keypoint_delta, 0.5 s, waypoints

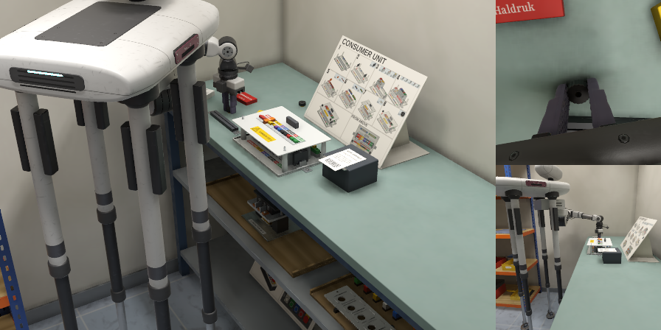R -91 1062 2244, 0 100 0, 71 0 -71, 23. Base. Camera 1077, -1 50 87, 100 3 0

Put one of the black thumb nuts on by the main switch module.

R509445463504500491496500508 B500500500
